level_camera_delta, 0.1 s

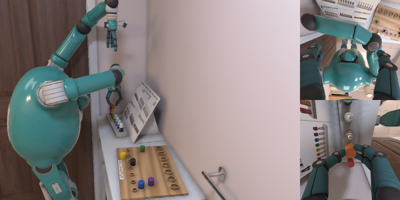R -226 594 1684, -7 100 -3, -93 -7 -35, 16, tips 0 -17 145, 12 16 146, -12 16 146. L -202 195 1502, 0 100 0, 33 0 -94, 126, tips 0 75 145, 12 -74 147, -12 -74 147. Base. Camera 723, 1 32 95, 100 -3 0

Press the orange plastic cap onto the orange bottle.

R494505518501501499485t500522490i500483493m500484493 L500500500 B500500500
